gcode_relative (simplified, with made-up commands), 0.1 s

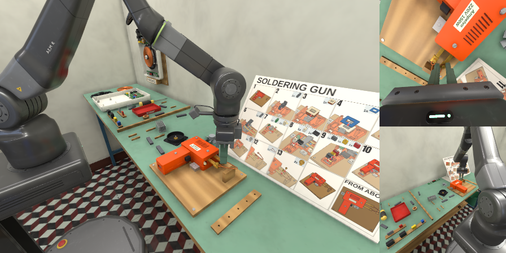R 507 -382 65, 0 1 -100, 74 68 0, 14. Base. Camera 179 -667 402, 52 72 -47, 79 -61 -5

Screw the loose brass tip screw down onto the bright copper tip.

G91 G1 X0.0 Y0.0 Z0.0 A-0.2 B-0.2 C-0.7 S0.0
